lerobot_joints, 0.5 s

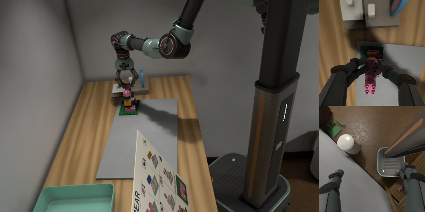R joints -58 4 140 0 -102 -91, 45 -257 204, -34 -5 -94, -7 100 -3, 126, tips 0 -75 146, 12 74 147, -12 74 147. L joints 9 21 79 22 -87 43, 465 379 129, 2 -2 -100, -68 -73 0, 22, tips 0 20 145, 12 -19 146, -12 -18 146. Torso joints 902. Base. Camera -647 1112 839, 65 -54 -54, -67 -74 -7
{"right_j1.pos": -57.7, "right_j2.pos": 3.8, "right_j3.pos": 140.1, "right_j4.pos": -0.1, "right_j5.pos": -102.4, "right_j6.pos": -90.8, "right_grip.pos": 100, "right_thumb_x.pos": 0.0, "right_thumb_y.pos": -74.9, "right_thumb_z.pos": 145.6, "right_index_x.pos": 11.5, "right_index_y.pos": 73.7, "right_index_z.pos": 146.7, "right_middle_x.pos": -11.5, "right_middle_y.pos": 73.7, "right_middle_z.pos": 146.7, "left_j1.pos": 8.8, "left_j2.pos": 20.8, "left_j3.pos": 79.1, "left_j4.pos": 21.8, "left_j5.pos": -87.3, "left_j6.pos": 42.9, "left_grip.pos": 17, "left_thumb_x.pos": 0.0, "left_thumb_y.pos": 20.5, "left_thumb_z.pos": 144.6, "left_index_x.pos": 11.5, "left_index_y.pos": -18.7, "left_index_z.pos": 146.4, "left_middle_x.pos": -11.5, "left_middle_y.pos": -18.3, "left_middle_z.pos": 145.9, "t1.pos": 902.1, "forward.pos": 0.0, "left.pos": 0.0, "turn_left.pos": 0.0}

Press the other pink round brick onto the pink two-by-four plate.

{"right_j1.pos": -57.5, "right_j2.pos": 3.4, "right_j3.pos": 140.2, "right_j4.pos": -0.5, "right_j5.pos": -102.7, "right_j6.pos": -91.2, "right_grip.pos": 100, "right_thumb_x.pos": 0.0, "right_thumb_y.pos": -74.9, "right_thumb_z.pos": 145.6, "right_index_x.pos": 11.5, "right_index_y.pos": 73.6, "right_index_z.pos": 146.8, "right_middle_x.pos": -11.5, "right_middle_y.pos": 73.6, "right_middle_z.pos": 146.8, "left_j1.pos": 8.2, "left_j2.pos": 21.3, "left_j3.pos": 78.1, "left_j4.pos": 23.4, "left_j5.pos": -84.9, "left_j6.pos": 42.8, "left_grip.pos": 5, "left_thumb_x.pos": 0.0, "left_thumb_y.pos": -4.4, "left_thumb_z.pos": 133.6, "left_index_x.pos": 11.5, "left_index_y.pos": 1.4, "left_index_z.pos": 138.1, "left_middle_x.pos": -11.5, "left_middle_y.pos": 1.4, "left_middle_z.pos": 138.1, "t1.pos": 901.7, "forward.pos": 0.0, "left.pos": 0.0, "turn_left.pos": 0.0}
